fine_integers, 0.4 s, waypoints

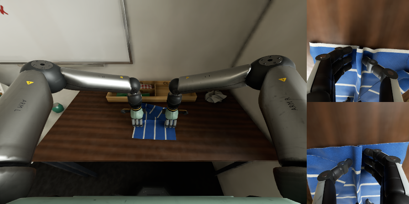R 519 -109 18, -1 0 -100, -100 3 1, 26, tips 0 -21 144, 23 22 146, 0 22 146, -23 22 146. L 525 98 17, -1 0 -100, 100 -4 -1, 22, tips 0 18 143, 23 -21 145, 0 -21 146, -23 -21 146. Base. Head 0 46. Camera 134 0 616, 70 0 -72, 0 -100 0
51921,-10916,1778,21815,-22533,-167,2554,0,-2096,14410,2303,2240,14602,0,2228,14637,-2303,2225,14648,52489,9850,1710,-22592,-21796,116,2169,0,1850,14298,2303,-2094,14540,0,-2089,14561,-2303,-2094,14569,0,0,0,3,7994

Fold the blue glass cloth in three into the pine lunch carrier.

52422,-11043,1336,21827,-22562,-115,287,0,-618,13904,2303,1451,14394,0,1415,14426,-2303,1315,14396,52888,9842,1299,-22612,-21818,84,75,0,537,13904,2303,-1267,14420,0,-1265,14437,-2303,-1271,14446,2,0,-3,5,7992
